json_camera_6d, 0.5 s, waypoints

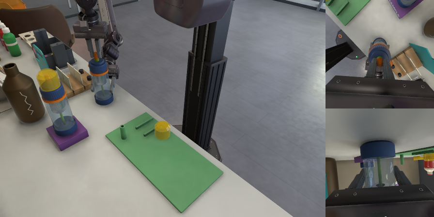R -261 -83 1002, -6 87 -50, 100 4 -4, 70. L -259 -210 900, -1 76 65, -100 -2 0, 16. Base. Camera 1454, 1 -76 -65
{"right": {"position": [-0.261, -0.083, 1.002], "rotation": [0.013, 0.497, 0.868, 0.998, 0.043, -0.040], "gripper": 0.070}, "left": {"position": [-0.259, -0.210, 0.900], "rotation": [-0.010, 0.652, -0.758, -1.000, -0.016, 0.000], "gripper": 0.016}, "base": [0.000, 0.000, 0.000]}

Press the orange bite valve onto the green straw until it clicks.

{"right": {"position": [-0.261, -0.083, 1.001], "rotation": [0.007, 0.498, 0.867, 0.999, 0.041, -0.031], "gripper": 0.060}, "left": {"position": [-0.259, -0.211, 0.898], "rotation": [-0.009, 0.648, -0.762, -1.000, -0.013, 0.000], "gripper": 0.006}, "base": [-0.001, 0.000, 0.000]}
